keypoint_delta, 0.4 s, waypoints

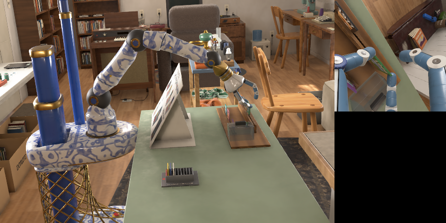R 328 580 1786, 65 76 1, 40 -33 -86, 47, tips 0 -36 146, 22 12 144, -28 19 146. Base. Camera 721, -2 32 95, 100 6 0

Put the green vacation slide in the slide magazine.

R444475423497501506500500498t500502500i506504502m499496500 B500500500
